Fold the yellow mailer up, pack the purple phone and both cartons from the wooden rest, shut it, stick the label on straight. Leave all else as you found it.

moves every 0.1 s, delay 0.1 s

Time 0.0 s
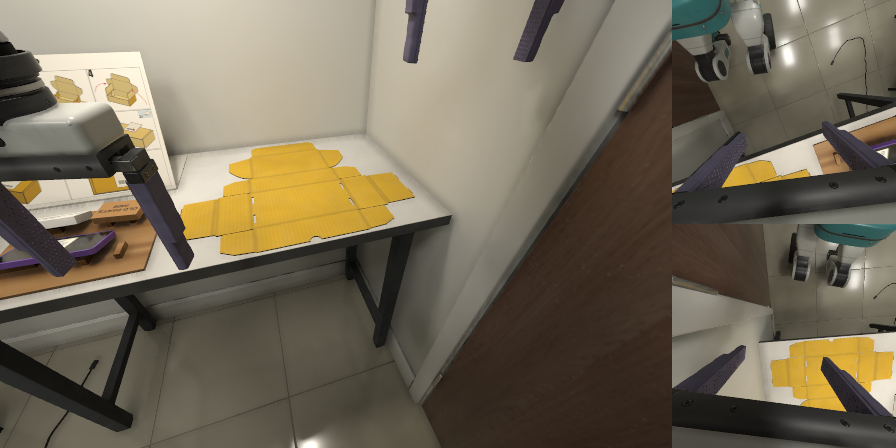C540 R543508338500600500400500494128e542476272 L441555300500600500400500494128e383502254 E496540

hold
R500498500 L500498500
R500493500e500493500 L500493500e500493500
R500486500e499485499 L500486500e500485500
R500480500e500480500 L500480500e500480500
R500476500e503481503 L500476500e500479500
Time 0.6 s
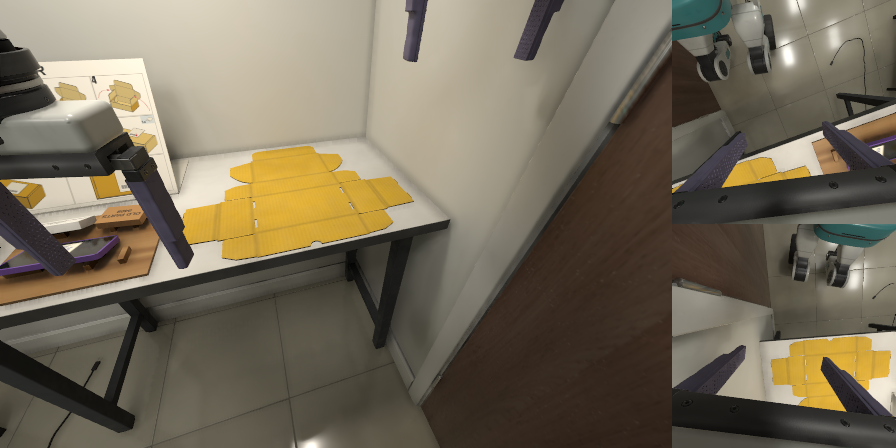C540 R543508338500600500400500494128e542477272 L441555300500600500400500494128e383502254 E496540

R500475500e505480503 L500475500e501478500
R500478500e503479501 L500478500e500479500
R500480500e500480500 L500480500e500480500
R500481500e500480500 L500481500e500480500
R500480500e500480500 L500481500e500480500
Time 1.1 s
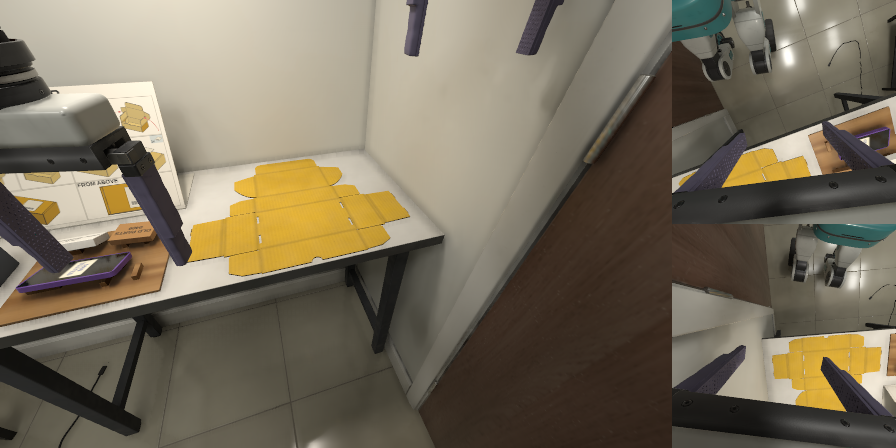C540 R543507338500600500400500494128e544477273 L441554300500600500400500494128e383502254 E496540

R500479500e500479500 L500479500e500480500
R500479500e500479500 L500479500e500479500
R500480500e499480500 L500480500e500479500
R500480500e500480500 L500480500e500480500
R500481500e499480500 L500480500e500480500
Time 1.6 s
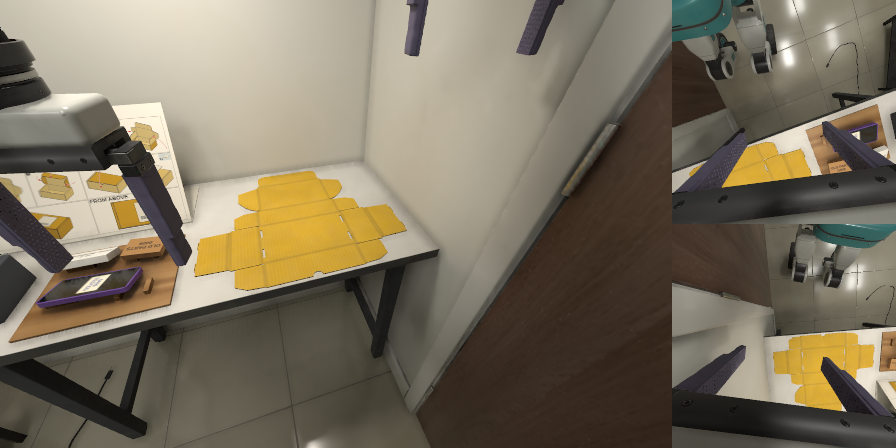C540 R543507338500600500400500494128e544477273 L441554300500600500400500494128e383502254 E496540

R500484500e496480498 L500484500e499481500
R500491500e494483496 L500491500e499486500
Re497492497
R500499500
hold
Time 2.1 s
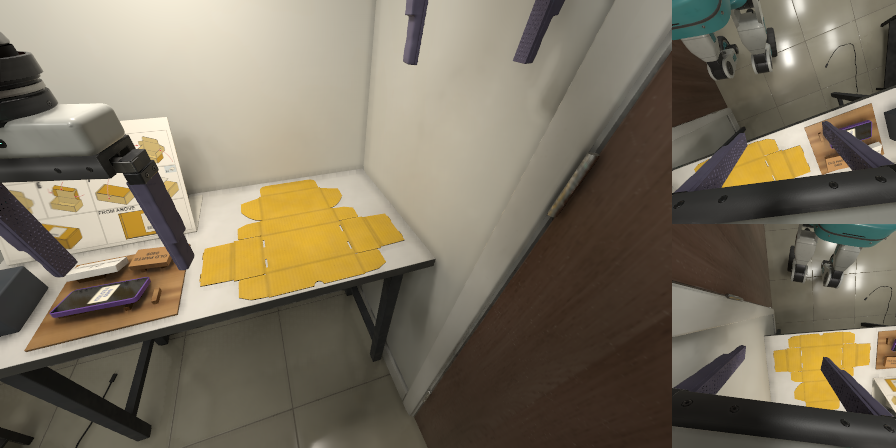C540 R543509338500600500400500494128e542476272 L441556300500600500400500494128e383501254 E496540

R500499500
hold
B500500501
B500500505
B500500512
B500500520
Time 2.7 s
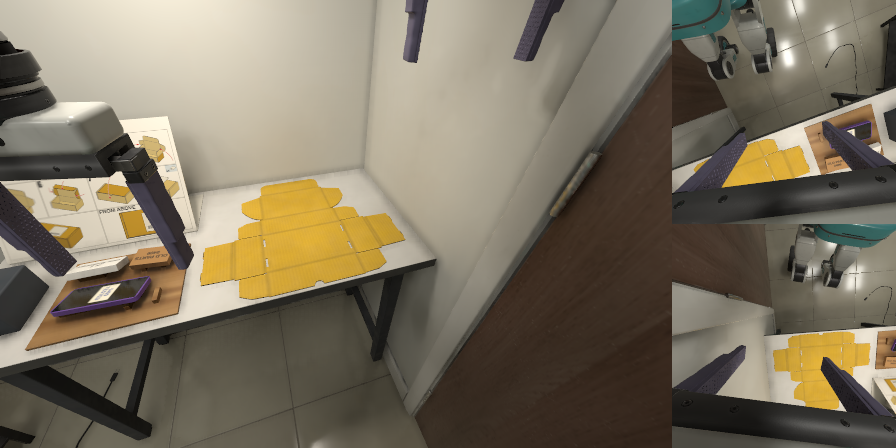C540 R543508338500600500400500494128e542476272 L441555300500600500400500494128e382501254 E496540

R499500500 B500500527
B500500534
B500500540
L499500499 B500500546
B500500552
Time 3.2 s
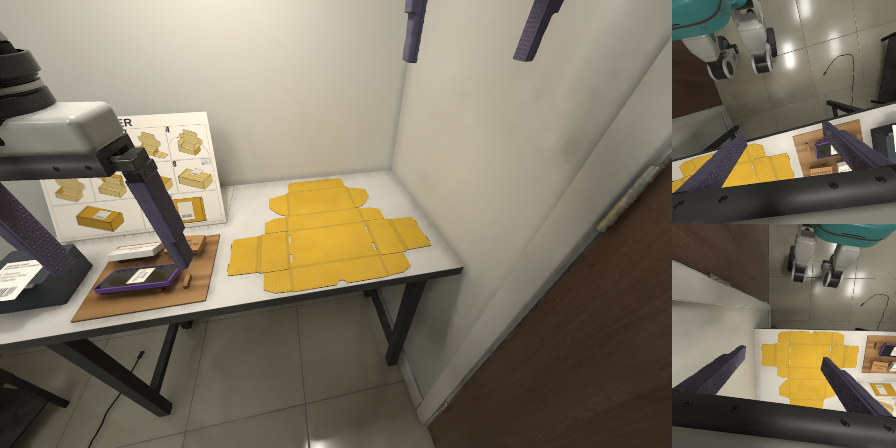C540 R543508338500600500400500494128e542476272 L441555300500600500400500494128e382501254 E496540

R499499500 B500500558
B500500563
B500500567
B500500571
B500500575
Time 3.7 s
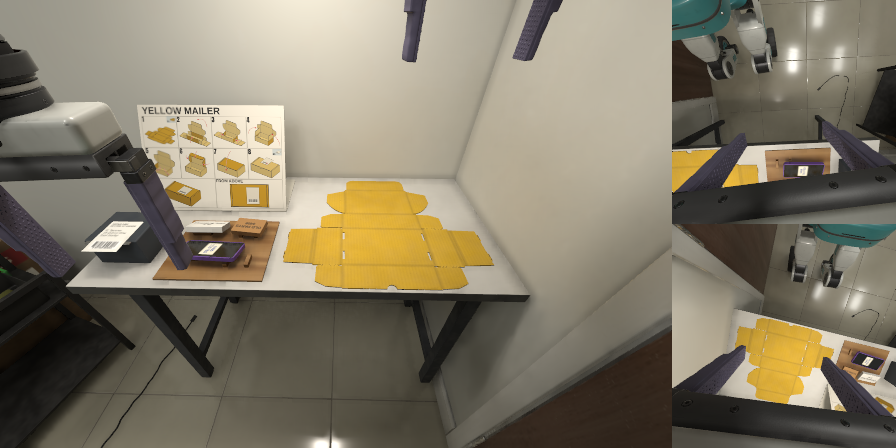C540 R543508338500600500400500494128e542476272 L440555300500600500400500494128e382502254 E496540

R499500500 B500500578
B500500579
B500500581
B500500582
B500500582
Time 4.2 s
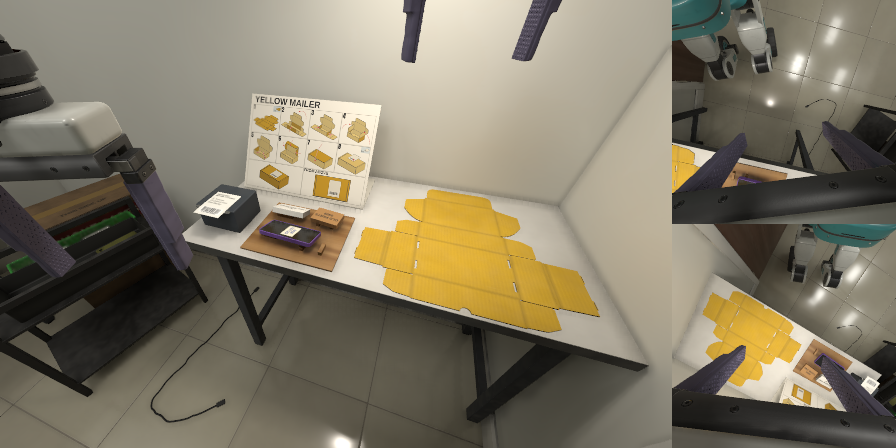C540 R542508338500600500400500494128e540476273 L440555300500600500400500494128e381502250 E496540

B500500582
B500500581
B500500579
B500500576
B500500573
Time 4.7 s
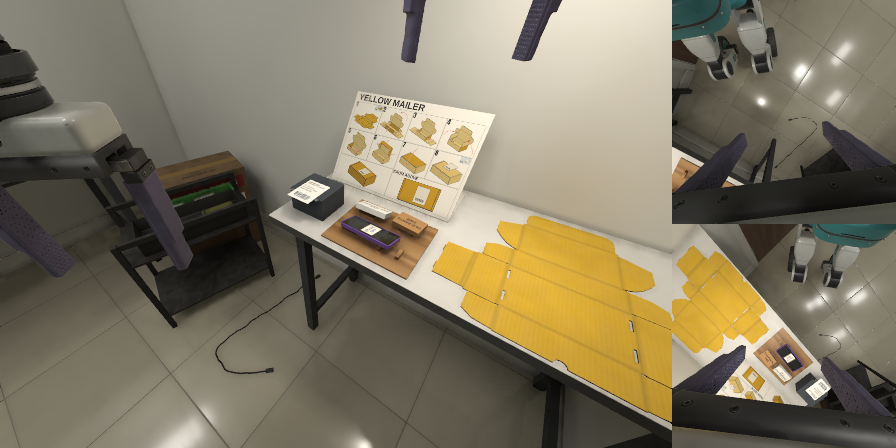C540 R542508338500600500400500494128e542476272 L440555300500600500400500494128e382502254 E496540

B500500570
B500500567
B500500562
R501500500 B500500556
B500500551
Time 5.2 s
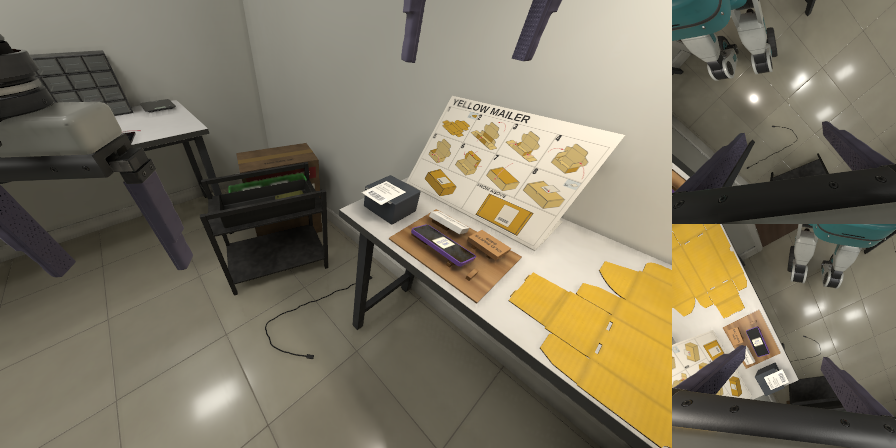C540 R542508338500600500400500494128e542476272 L440555300500600500400500494128e382502254 E496540

B500500545
B500500538
B500500532
R501500500 B500500525
B500500518
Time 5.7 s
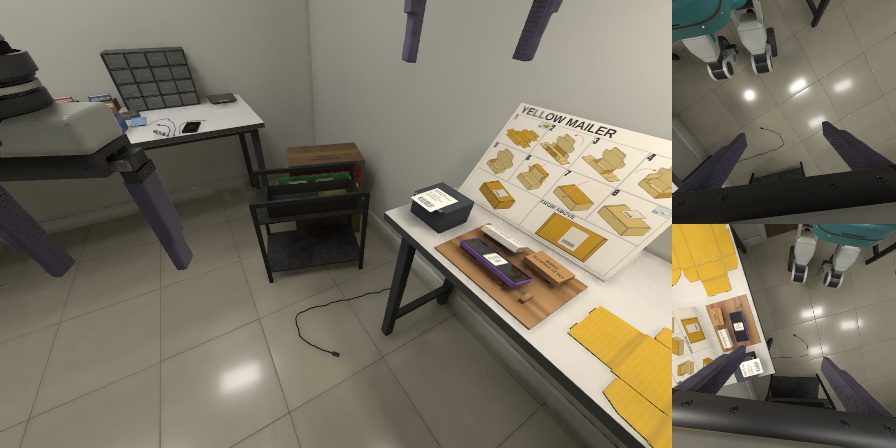C540 R543508338500600500400500494128e542476272 L440555300500600500400500494128e382502254 E496540

R501500500 L501500501 B500500511
R501500500 B501500504
B507500500
B519500500
B531500500
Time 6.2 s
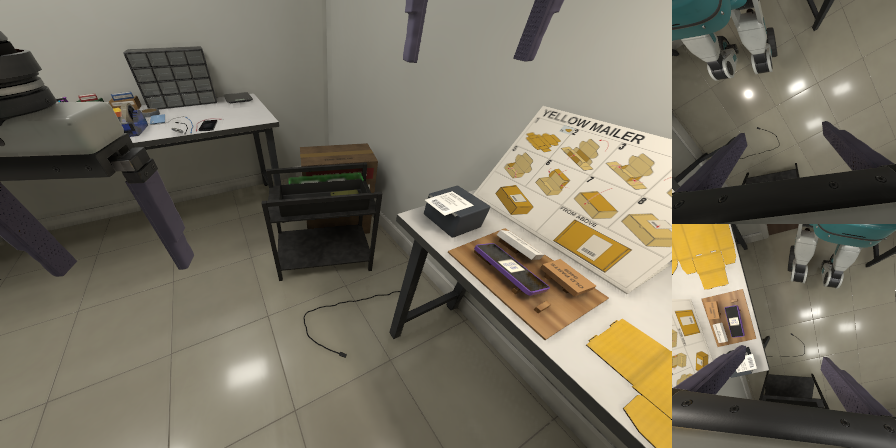C540 R543508338500600500400500494128e542476272 L441555300500600500400500494128e382501255 E496540

B542500500
L500500501 B551500500
B558500500
B562500500
B563500500
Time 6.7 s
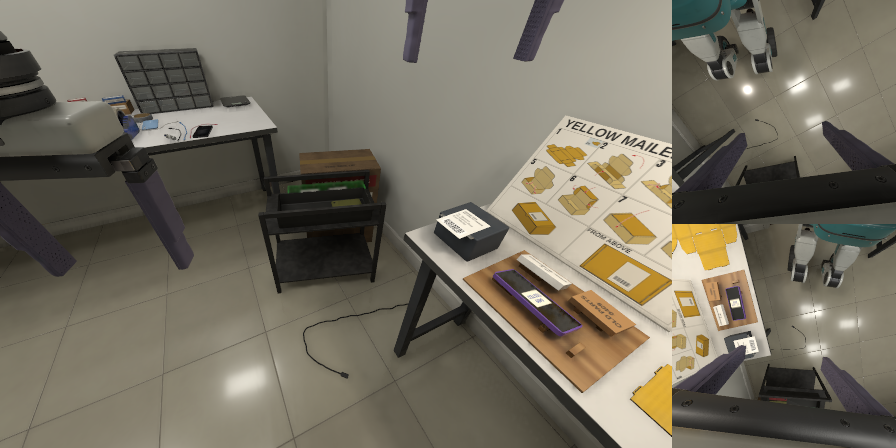C540 R543508338500600500400500494128e542476272 L441555300500600500400500494128e383501254 E496540

B561500500
B558500500
B552500501
B544500501
B533500500
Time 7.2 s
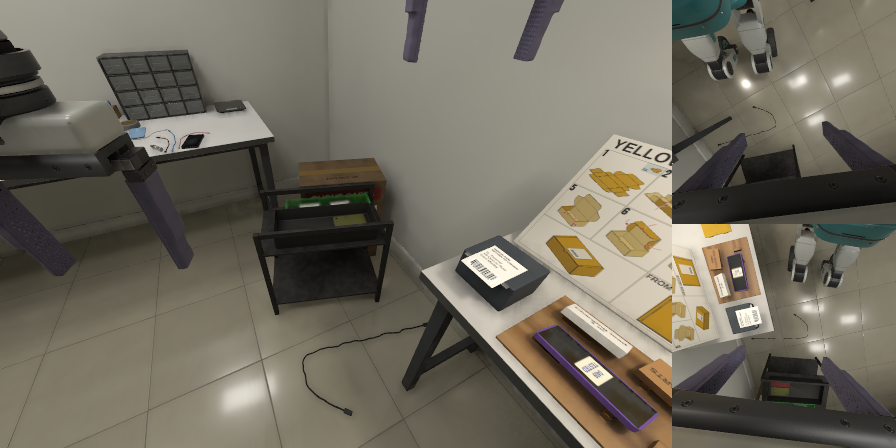C540 R543508338500600500400500494128e542476272 L441555300500600500400500494128e383501254 E496540

B522500499
B510500500
B501500498
B498500493
B499500487
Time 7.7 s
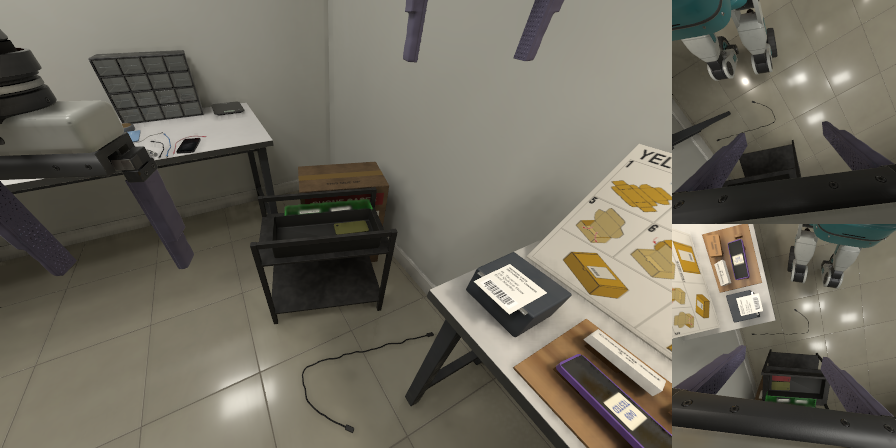C540 R543508338500600500400500494128e543476272 L441555300500600500400500494128e383501254 E496540

B501500480
B501500474
R501500500 L501500500 B501500469
B500500464
R501500500 B500500458
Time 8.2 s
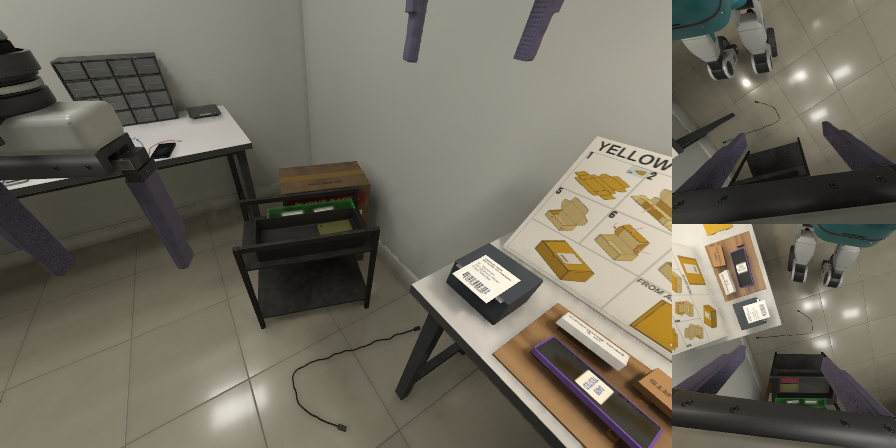C540 R543508338500600500400500494128e542476272 L441555300500600500400500494128e383501254 E496540

B500500453
B500500448
B500500443
B500500439
R501500500 B500500435
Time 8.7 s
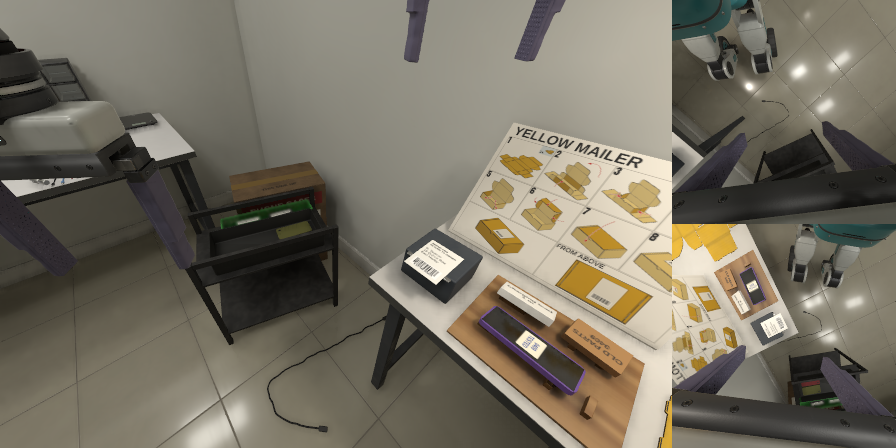C540 R543508338500600500400500494128e544476271 L441555300500600500400500494128e384501257 E496540

B500500432
L501500501 B500500428
B500500425
B500500423
B500500421
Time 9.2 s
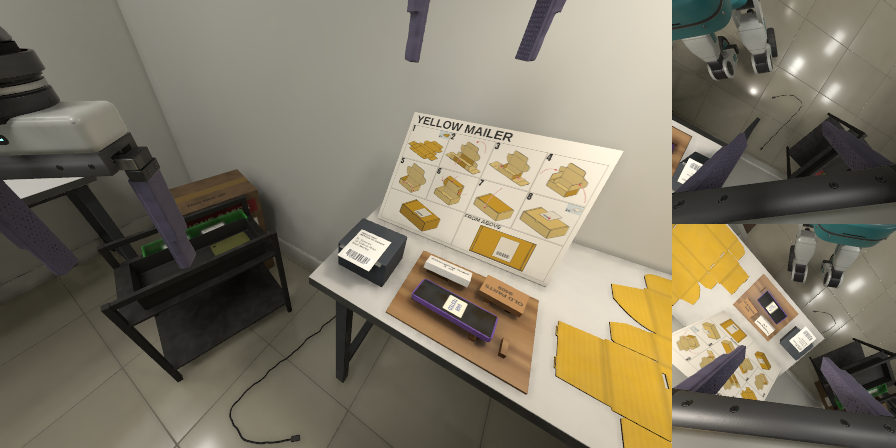C540 R544508338500600500400500494128e543476272 L441555300500600500400500494128e383501255 E496540

R500500499 B500500419
B500500417
B500500416
B500500416
B500500417
